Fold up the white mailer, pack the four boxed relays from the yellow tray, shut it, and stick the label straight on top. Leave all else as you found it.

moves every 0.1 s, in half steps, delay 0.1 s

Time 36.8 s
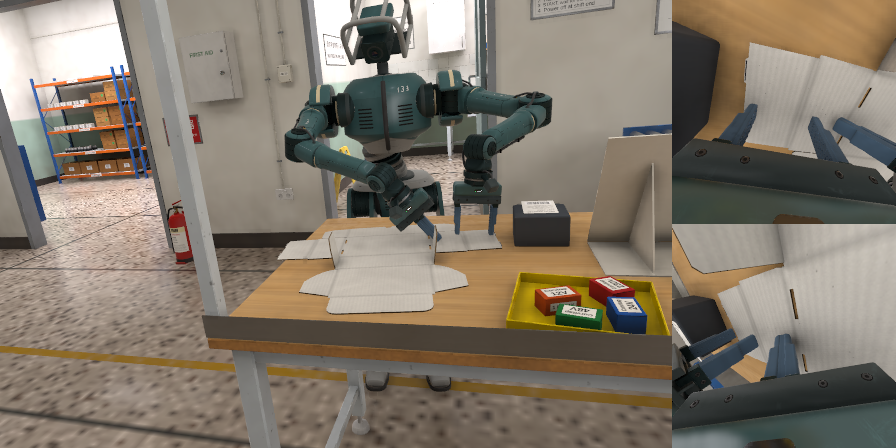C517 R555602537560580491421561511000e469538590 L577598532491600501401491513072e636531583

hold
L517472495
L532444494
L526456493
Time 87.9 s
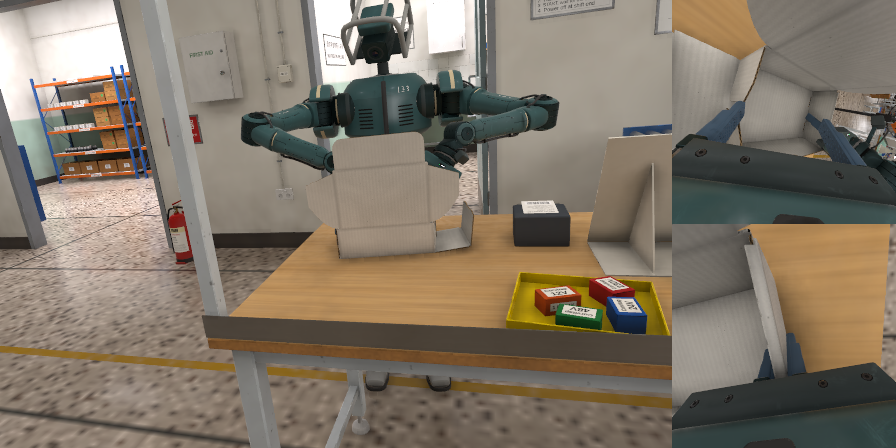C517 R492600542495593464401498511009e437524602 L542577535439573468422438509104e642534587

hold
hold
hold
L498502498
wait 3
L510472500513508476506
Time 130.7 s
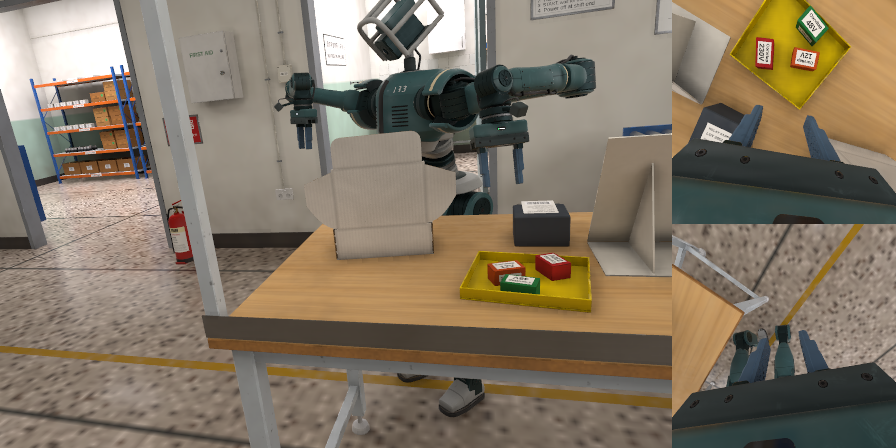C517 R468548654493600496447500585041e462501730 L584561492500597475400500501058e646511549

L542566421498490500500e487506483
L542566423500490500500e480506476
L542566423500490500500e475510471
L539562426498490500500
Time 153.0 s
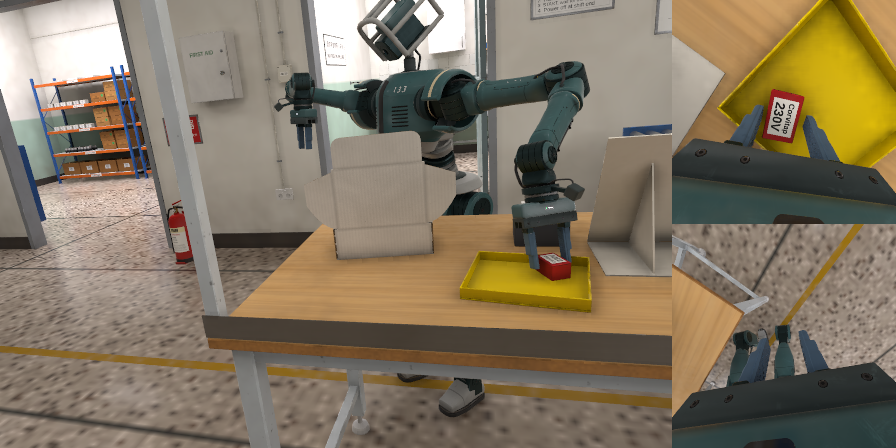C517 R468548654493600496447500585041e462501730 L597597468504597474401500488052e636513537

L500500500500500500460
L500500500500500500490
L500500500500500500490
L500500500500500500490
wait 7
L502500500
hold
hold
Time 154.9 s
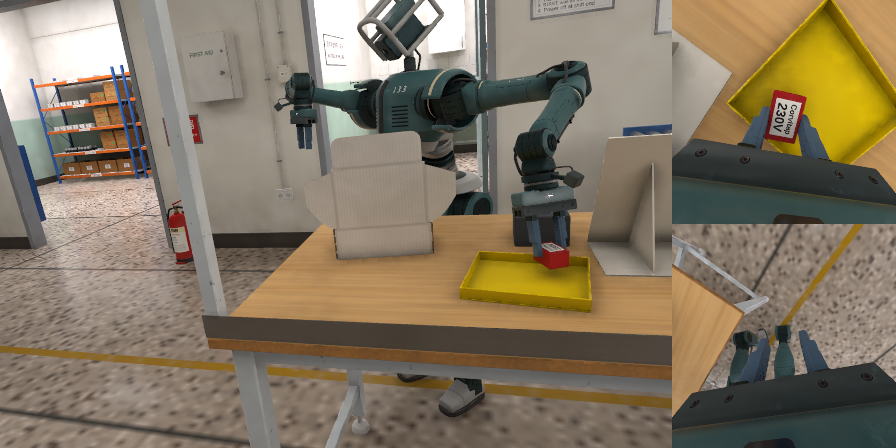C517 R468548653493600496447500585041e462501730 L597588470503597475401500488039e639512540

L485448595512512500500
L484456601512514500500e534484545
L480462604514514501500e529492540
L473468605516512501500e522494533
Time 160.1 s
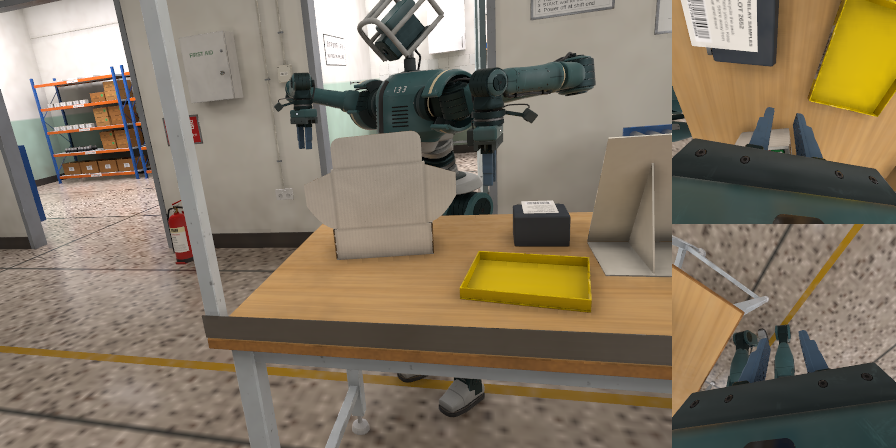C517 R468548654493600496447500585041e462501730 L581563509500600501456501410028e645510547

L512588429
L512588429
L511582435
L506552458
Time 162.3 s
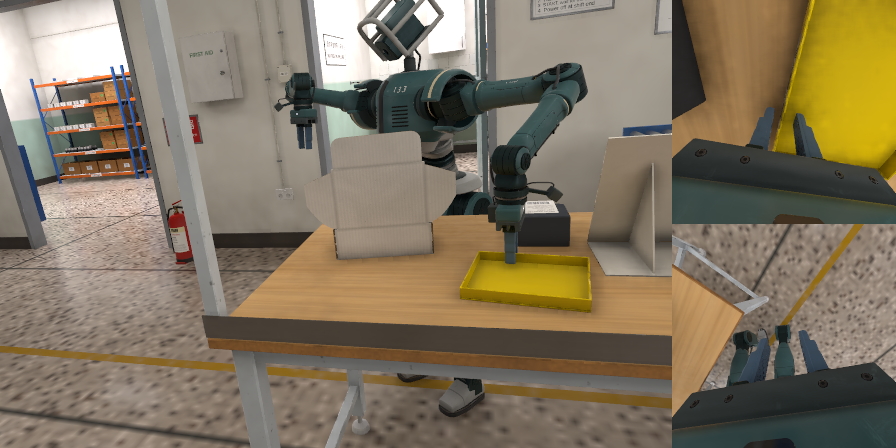C517 R468548654493600496447500585041e462501730 L585600488500600500455500411028e633514535

L500498500500500500472
L500500500
hold
hold
hold
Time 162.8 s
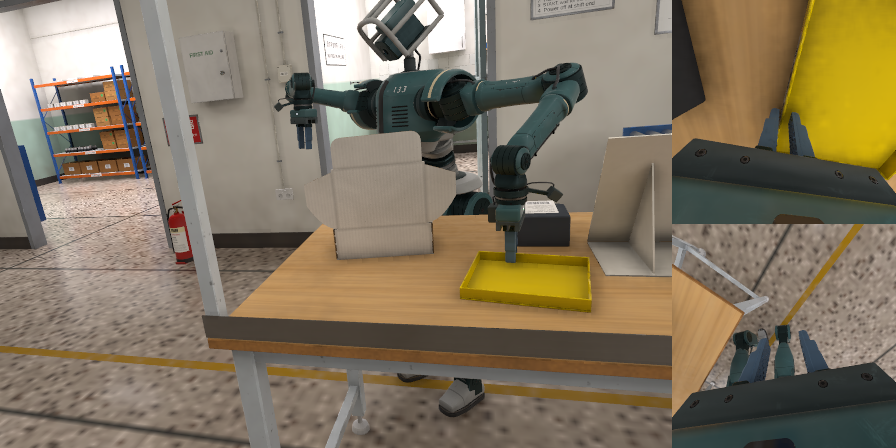C517 R468548654493600496447500585041e462501730 L585600488500600500455500411011e633514535

hold
hold
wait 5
L494500476
L485500452
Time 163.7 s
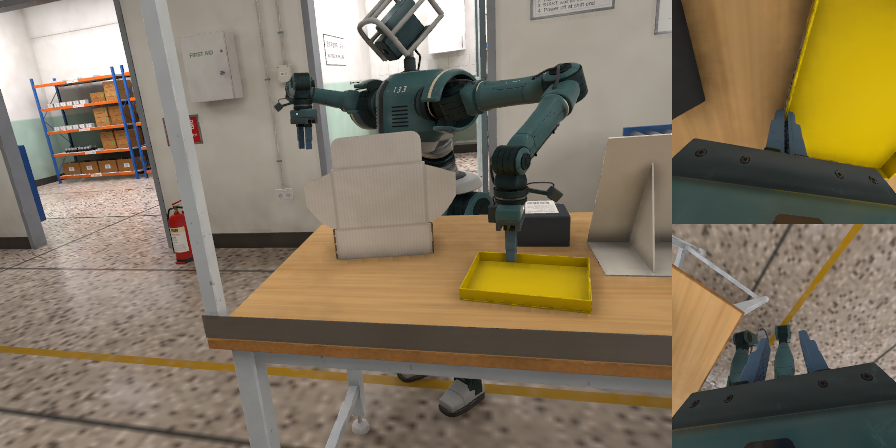C517 R468548654493600496447500585041e462501730 L585600488500600500455500410003e633514535

L479500439
L481500439
L487500440
L496500440
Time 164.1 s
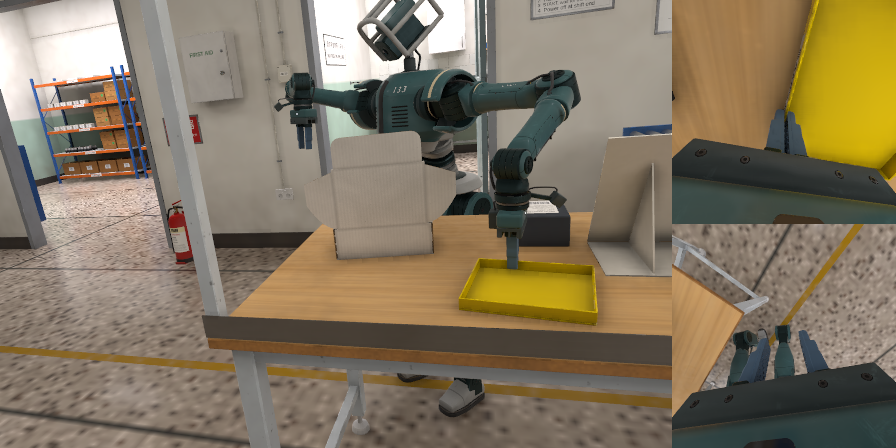C517 R468548654493600496447500585041e462501730 L581600477500600500455500410003e626518530

L515500444
L532500451
L543500456
L545500456
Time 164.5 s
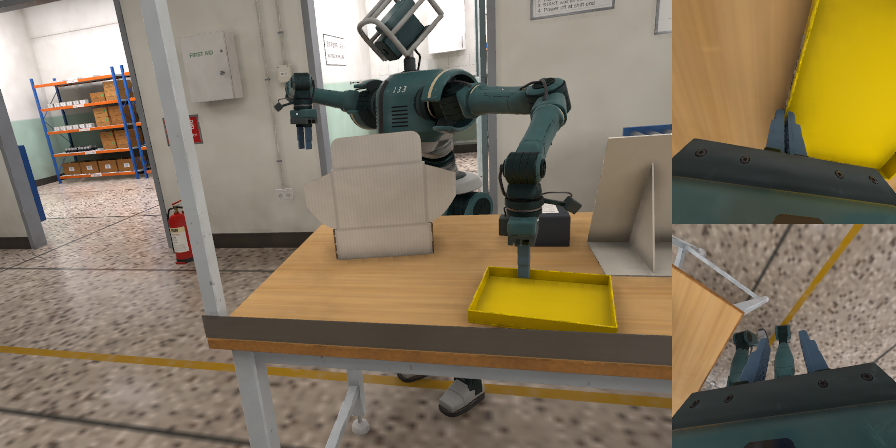C517 R468548654493600496447500585041e462501730 L584600465500600500455500411003e619521526

L545500456
L543500459
L527500475
hold
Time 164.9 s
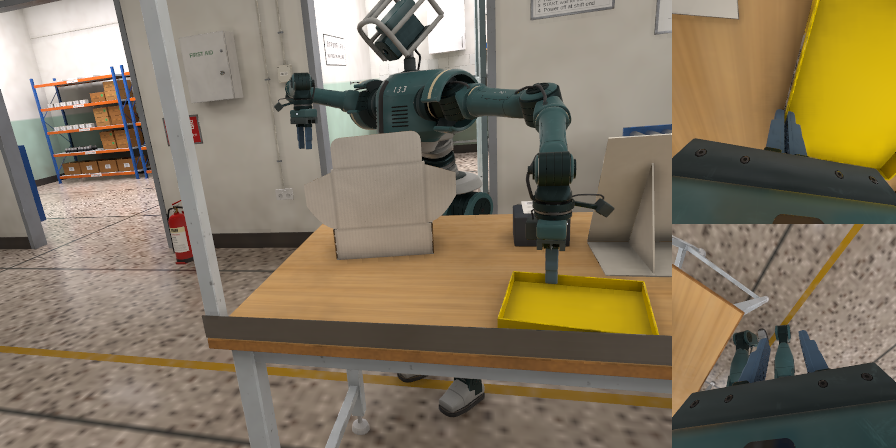C517 R468548654493600496447500585041e462501730 L593600456500600500455500411003e615523524

hold
hold
L500498500500500498520
hold
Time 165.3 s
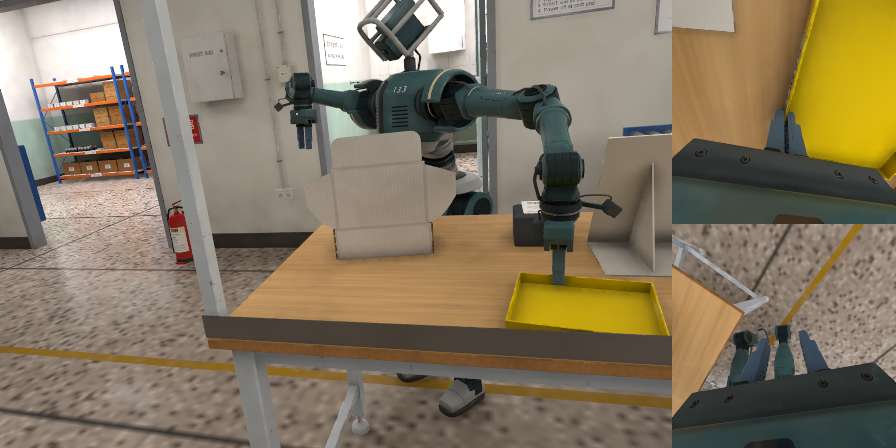C517 R468548654493600496447500585041e462501730 L595600455500600500455500411004e614524524

hold
hold
L500476502
L500434502
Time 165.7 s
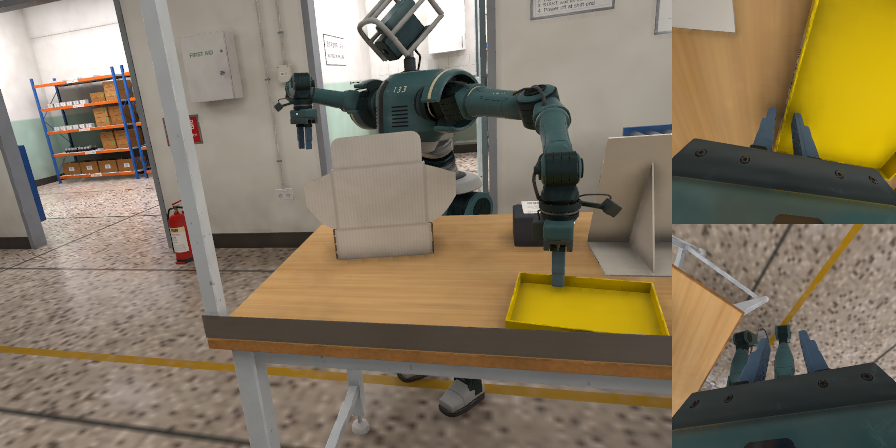C517 R468548654493600496447500585041e462501730 L595599455500600500455501411023e614524524

L499416524500512500504
L498434561500530500500
L499454587500544500508e588472550
L499464600502550500500e583482557
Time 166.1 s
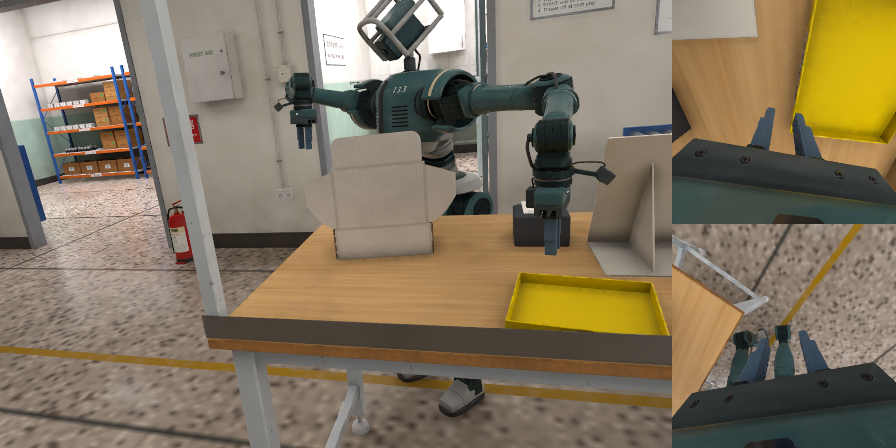C517 R468548654493600496447500585041e462501730 L594586461500600500446500416027e624518528

L496470603502552502504e572484557
L498472604502552500500e562478557
L496470603504552501504e554482556
L494468605504554501500
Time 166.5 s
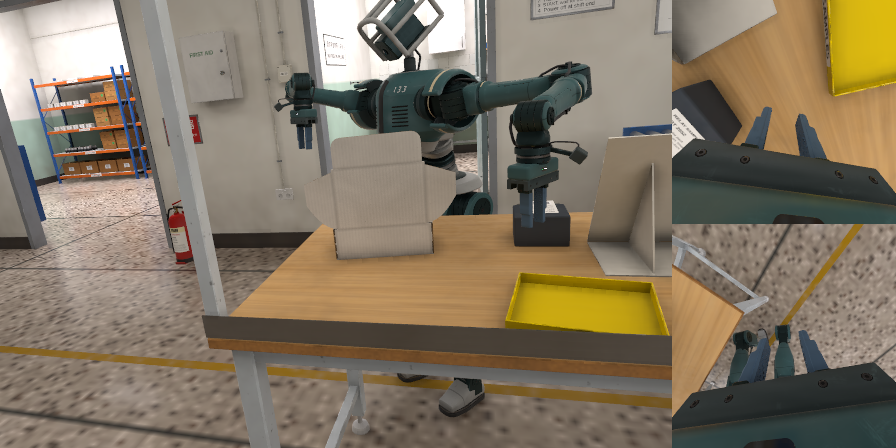C517 R468548654493600496447500585041e462501730 L594578484500600499417500444039e640514541

L486468603504554501504
L480468600502556500500
L472468599502558500504
L465468597502558500500e514498523
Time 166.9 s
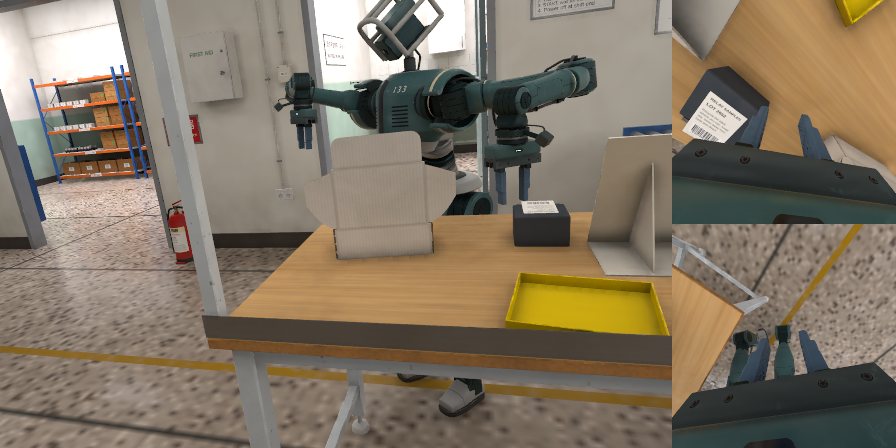C517 R468548654493600496447500585041e462501730 L591571503500600499403500476043e648511551

L457468593504558501503e506508509
L448470588504558501500e495506493
L434472577502558500500e478510467
L420478566502556498500
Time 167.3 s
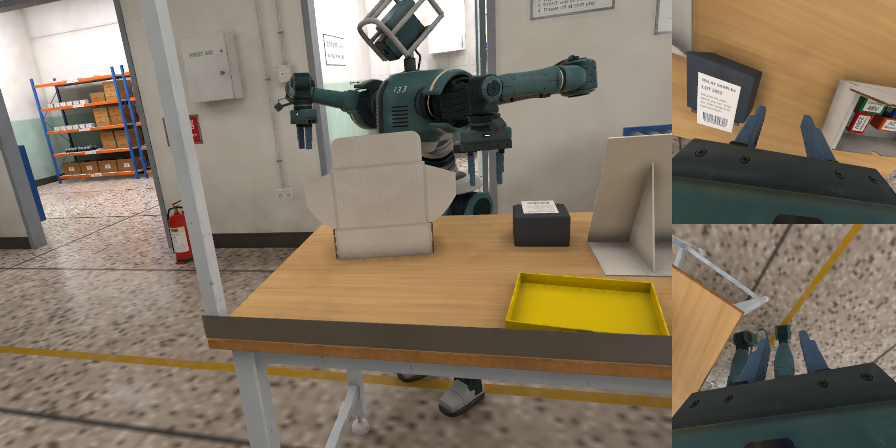C517 R468548654493600496447500585041e462501730 L581564524500600499403500523050e650511554

L412482554502554498504
L407484549502552500500
L404484544502552500500
L404484542502552500500
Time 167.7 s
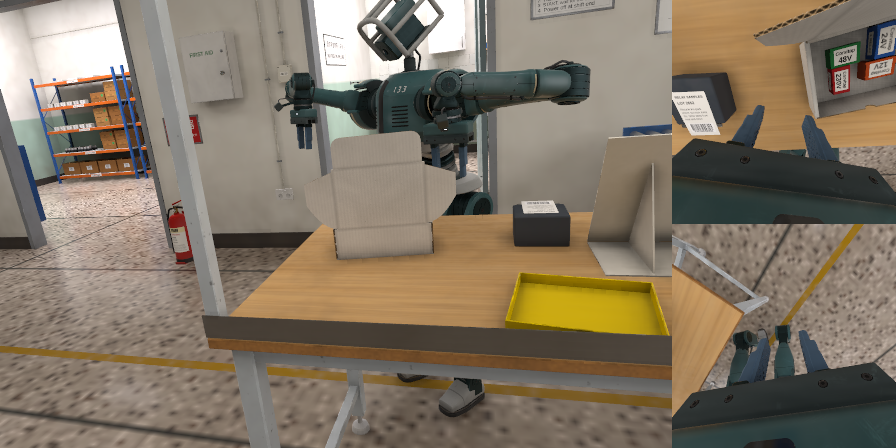C517 R468548654493600496447500585041e462501730 L561560536500600499419501559054e638514539

L404484542502552500504
L404484544502550500500
L426488534500540500500
L464494517
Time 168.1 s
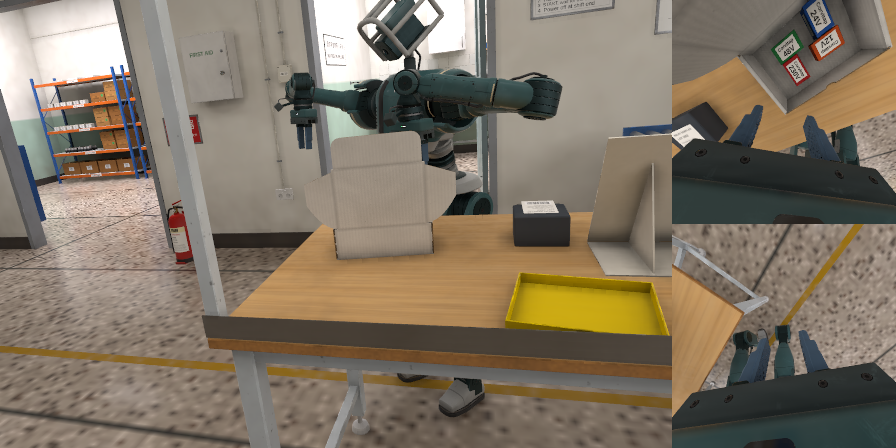C517 R468548654493600496447500585041e462501730 L541556544501600500447500585058e613519523

L493498505500504502500
hold
hold
hold
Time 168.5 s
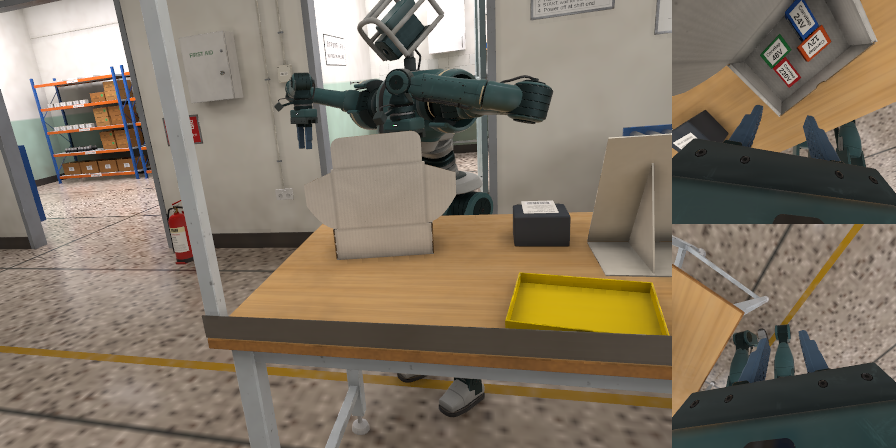C517 R468548654493600496447500585041e462501730 L539556546500600500451500587058e607520521

hold
B500498505
B500495514
B500492525
B501489535
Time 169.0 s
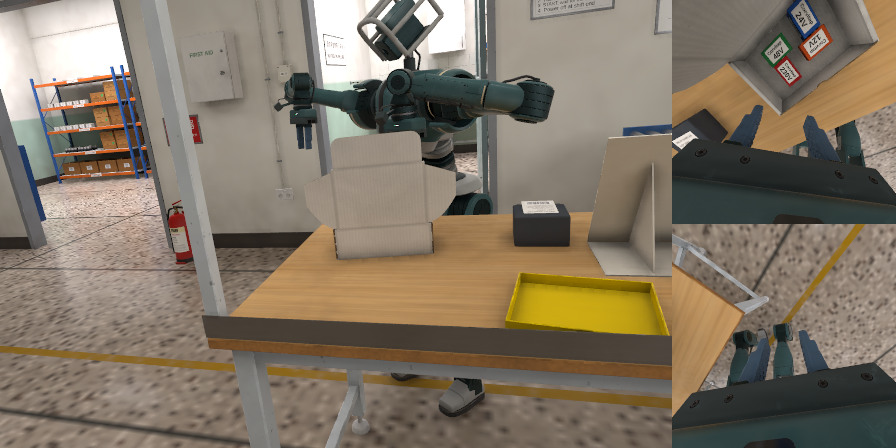C517 R468548653493600495445500584041e460501729 L540556546500600500449500586058e609520523

B501486545
B501484553
B501481561
B502479567
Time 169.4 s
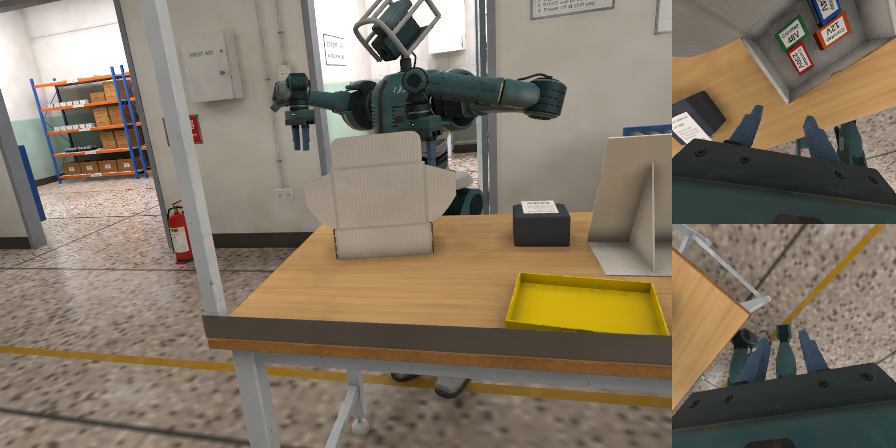C517 R465548645494600495435500576041e448501719 L551556548500600500439500579058e622520534

B502477573
B502476577
B503475580
B503475582
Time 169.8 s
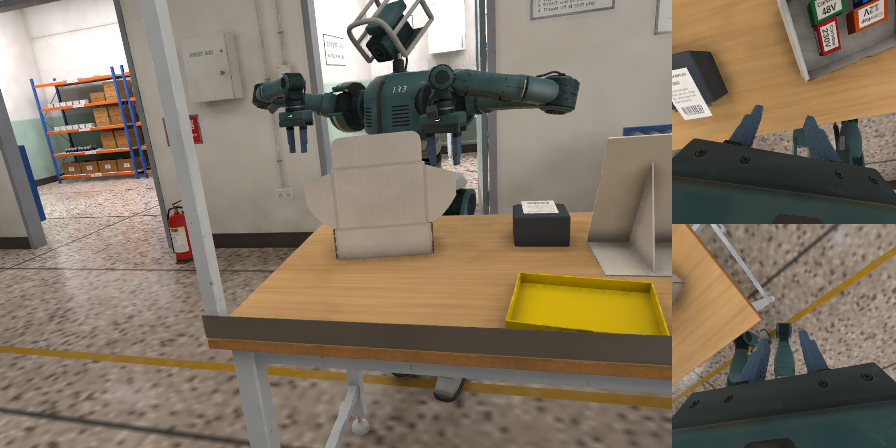C517 R463548631495600493421500561041e431501700 L568556554500600500423500564058e640520555

B503474582
B502475581
L500500500 B502476578
B502477574
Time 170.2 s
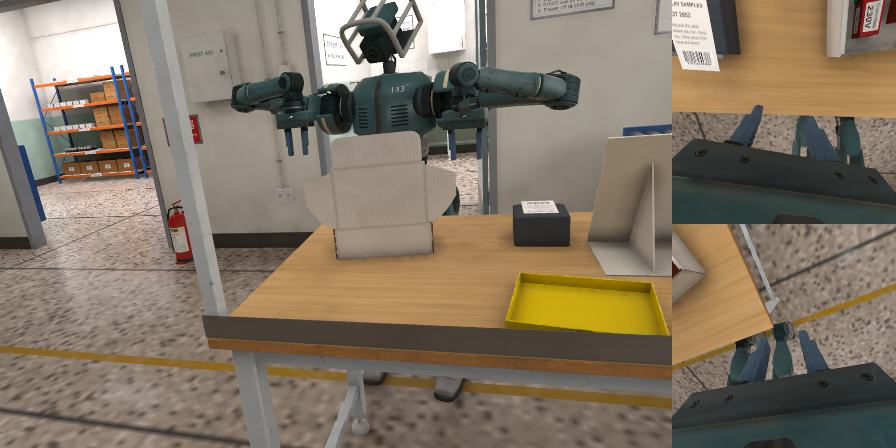C517 R465548615497600492408500540041e417501674 L584556566500600500410500544058e654520584

B502478569
B502480563
B501483556
B501485547
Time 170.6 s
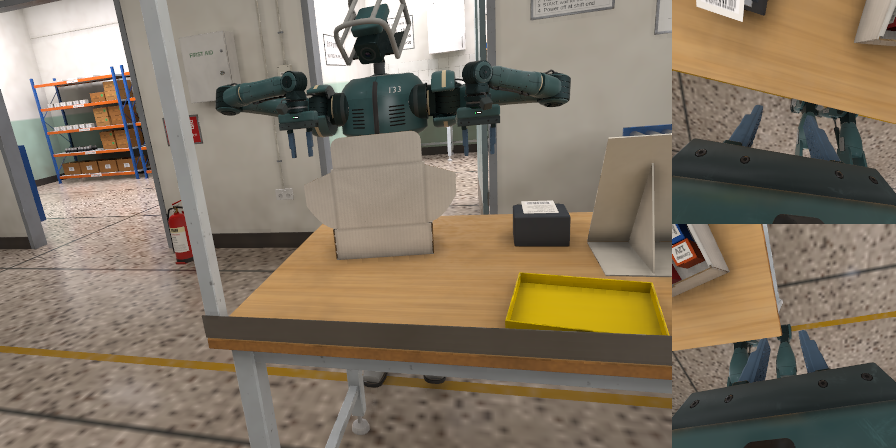C517 R469548602498600492402500520041e410501650 L596556578500600500403500524058e661520611

B501488538
B500491529
B500495519
hold
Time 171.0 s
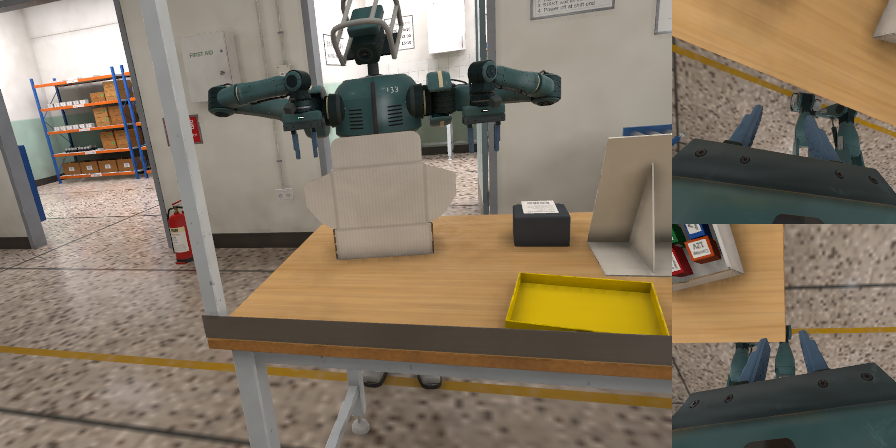C517 R473548595499600492400500508041e408501636 L602556587500600500401500513058e662520627

hold
hold
hold
R507496456498492500510 L474494468498506502505
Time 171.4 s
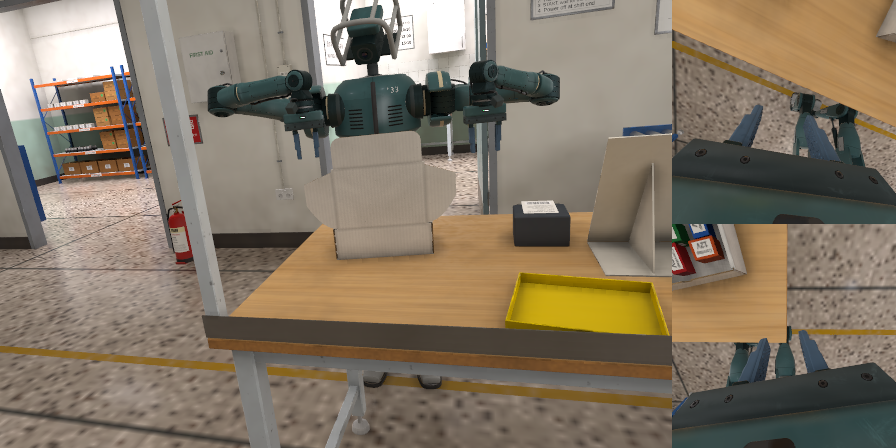C517 R474548594499600492400500507041e408501634 L603556588500600500401500511058e662520628

R513494413496482499521 L448486435496512501511
R516494389496478499500 L435484416494516501500
R513492391494478501519e539492447 L434484420493516503505
R515490395492480500500e541492449 L435484424491516502500e446492424
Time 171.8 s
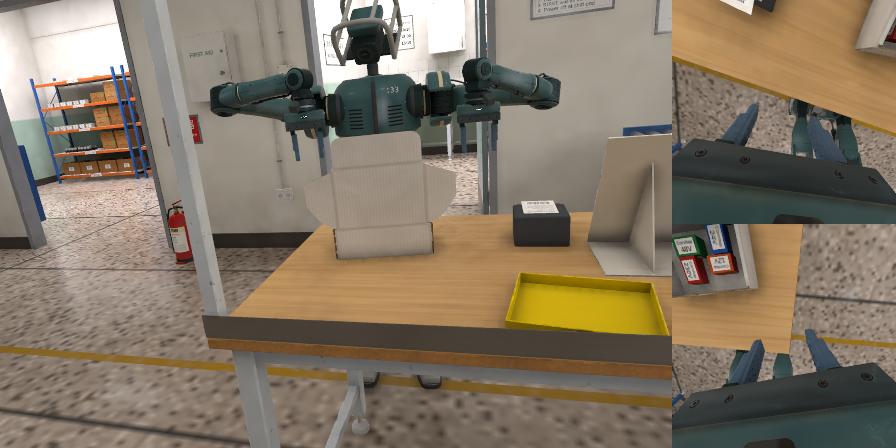C517 R476547579501600490400500497062e413501626 L594553576500600497402500519069e656522614

R515492395492480500513e545496448 L438484423491516502505e446480434
R515494391494478499500e549500447 L437482418491516502500e443478438
R513492392494478499511e532500470 L436484420493516503506e442474444
R513492392494480501500e557502450 L436484420491516502500e439474449
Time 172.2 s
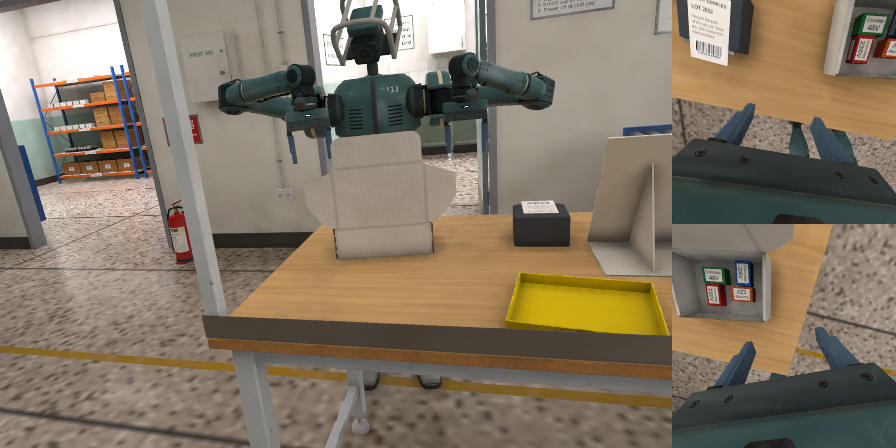C517 R479545557503599487402500481084e423500615 L580550560497600493405500530079e643520599

R509492392494484501500e565504448 L438484421491516502505e436480453
R505492391496488501500 L439484419491516502500
R495492399 L439482419493514503504
R496494436 L441484417493514503500
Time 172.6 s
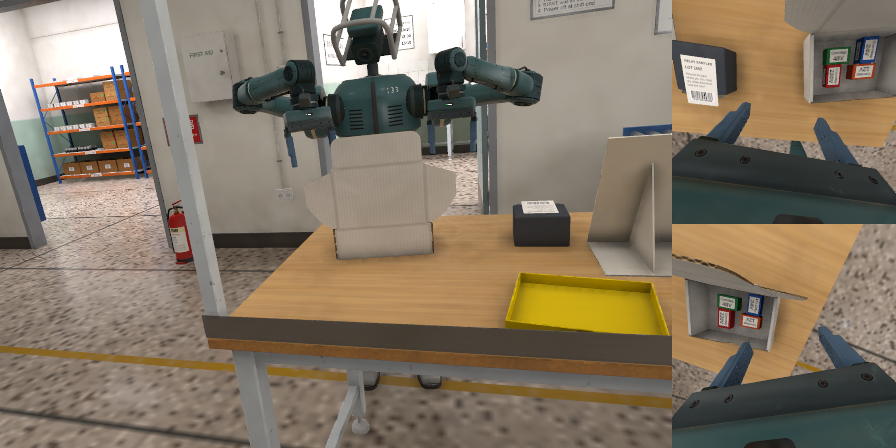C517 R481544534505599484405500469092e436500604 L567546543495599488409500541090e630515588

R498498477498500500503 L446484414493512503500
R498498498 L461486409494508501500
L477490410
L492494439
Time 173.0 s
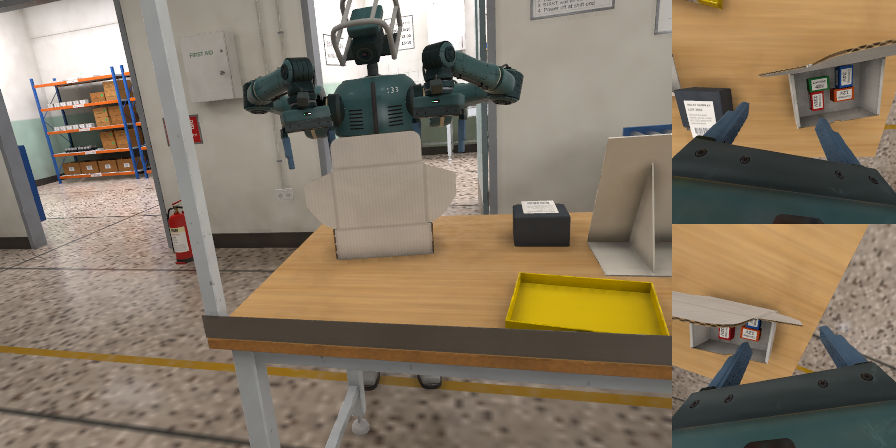C517 R480543526505599484405500469095e443501600 L556543525493599486413500549094e613512581

L499498475
hold
R500500500
hold
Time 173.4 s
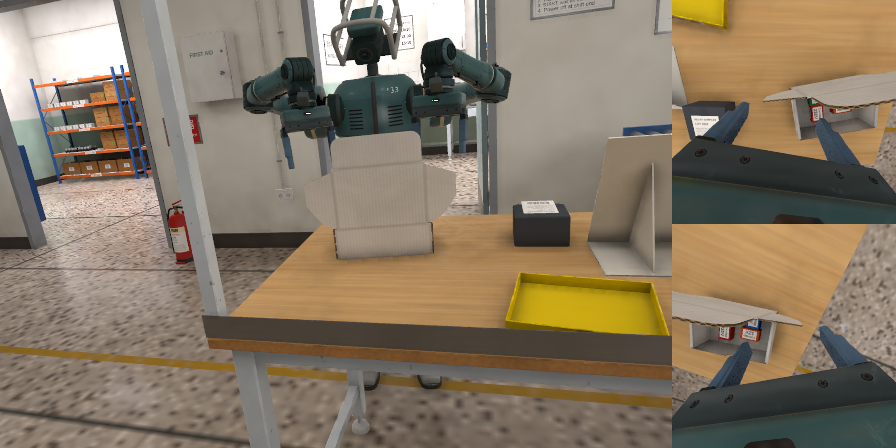C517 R481543526505599484405500469095e443501600 L555542517492599485413501549094e606510579

hold
L502500498500502500500
hold
hold
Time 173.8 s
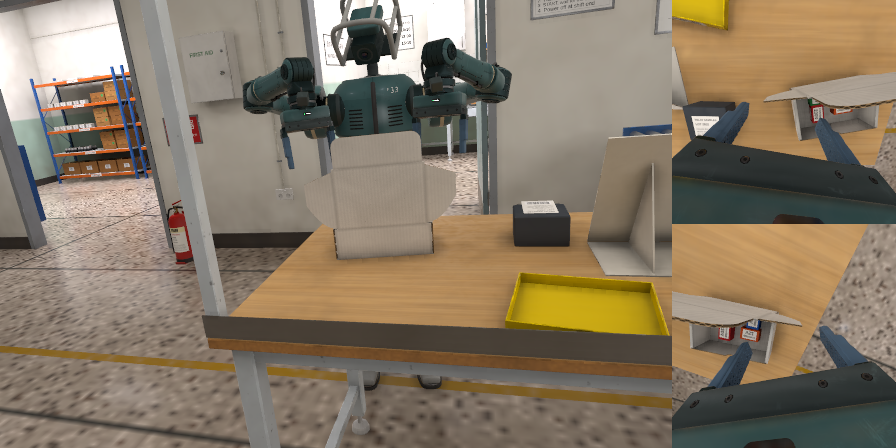C517 R480543526505599484405500469095e443501600 L555542517492599485413501549094e606510579

hold
R500538492502498500495 L493538493502498500497
R499570484504498501481 L490570488504498499500
R501566484 L492568488504500499483
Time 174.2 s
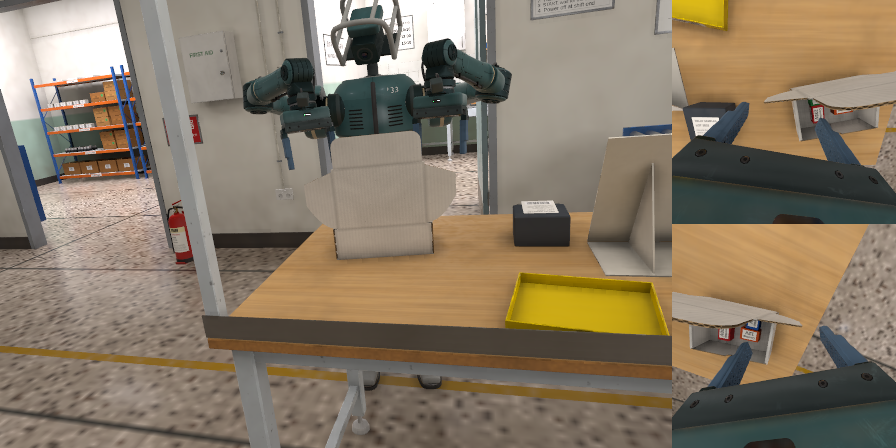C517 R480545526505599484405500468094e443502600 L555545516492599485413500549093e606512579

R502536492502500500477 L495536493502500500471
R500520498 L498520500
R500520498500500500480 L498520500500500500475
R502516502 L499518504
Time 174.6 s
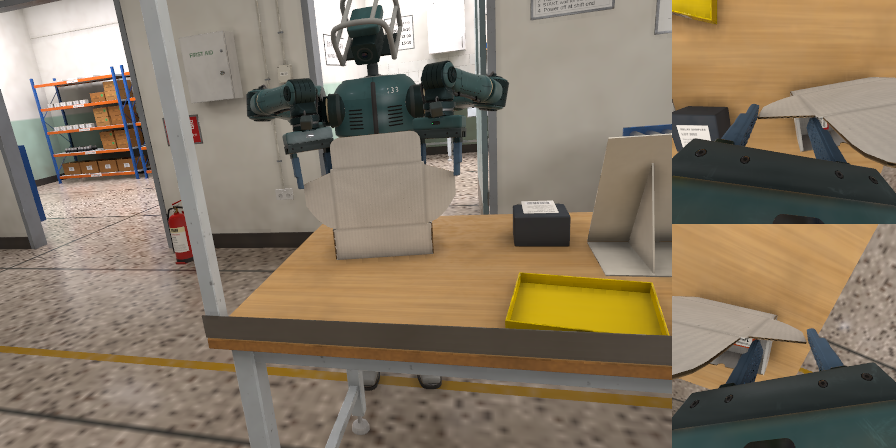C517 R481555524505599486405500468062e445507598 L554555515493599487413500549064e604516578

R504508511500500498480 L498508512500500500478
R503502517 L497504516
R505502517500500500480 L497502518500502500480
R508500522502500500500 L497500524502500498500
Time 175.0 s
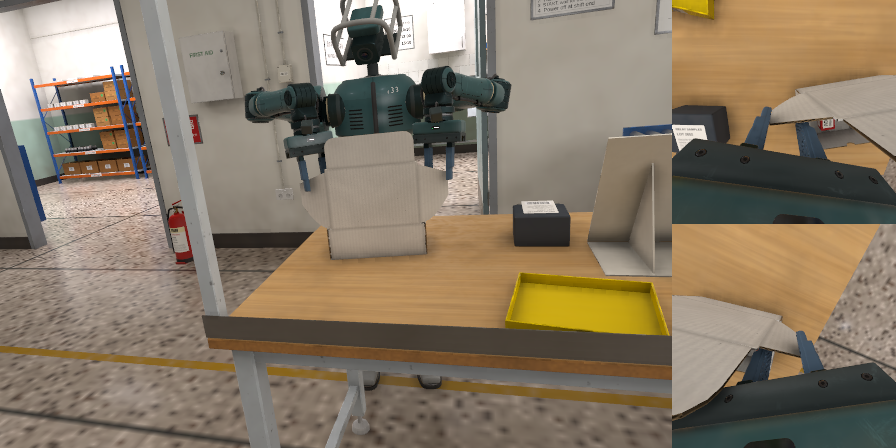C517 R481557525505599486405501468033e443508599 L554557516493599487413500549034e606517579

R511500529506500501490 L496500532507500497482
R515498540511500504490 L492498541511500496500
R520498545515504505492 L491498545511494494493
R525502538509526506494 L486500540507474493495
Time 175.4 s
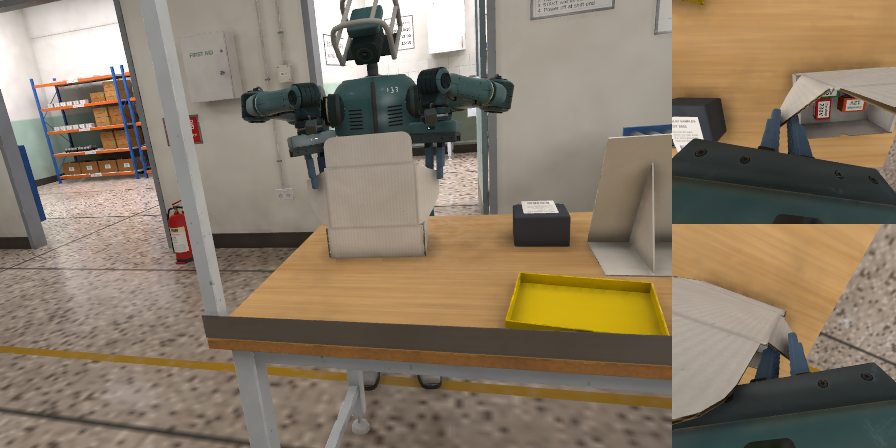C517 R483557531504599490405501467012e441507600 L552557523494600492413499550010e608518579

R531506529503548505495 L475502536501452496500
R532510523495560503500 L472508527492438500500
R531516520485562503500 L475514524483438505500
R522524525471544502500e477484516 L484524527470456506500
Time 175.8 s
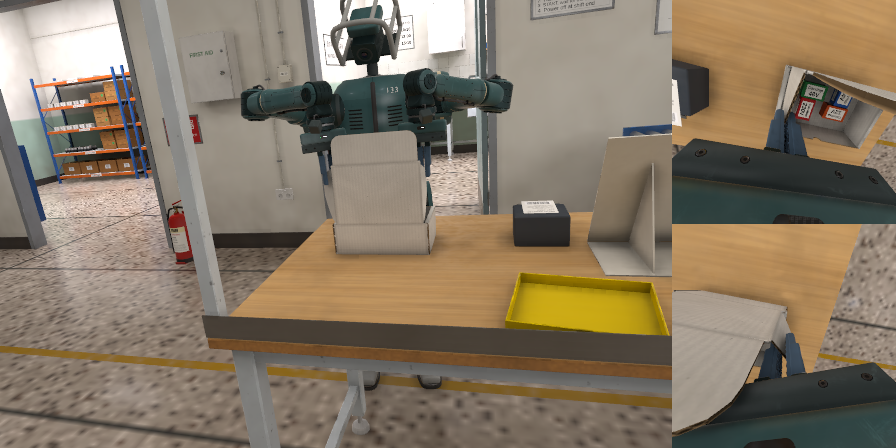C517 R489558538502600491400502496007e440506600 L547557531498600491403500523003e607518579

R514538531460524504500e460492525 L493534533458476508500
R508550534454510505500 L499540535452492507500
R500560533454504507500 L502544533450498504500
R494570529456500508500 L500548529451502502500
